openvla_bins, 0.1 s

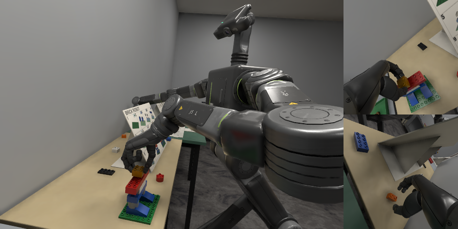R -255 117 1245, -25 96 10, 37 19 -91, 42, tips 15 18 124, 24 75 125, 6 75 125, -10 41 66, -21 39 60. L -101 166 535, -10 98 17, 98 13 -14, 26, tips 16 -27 124, 23 -67 125, 7 -67 125, -10 -41 57, -22 -41 51. Base. Camera 390, 10 -98 -16

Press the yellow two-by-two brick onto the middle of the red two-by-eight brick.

128 128 128 128 128 128 112 128 128 128 128 128 128 128 128 128 128 128 128 128 128 128 127 129 128 128 128 128 28 128 128 128 128 128 128 128 128 128 128 127 127 128 128 128 128 128 128
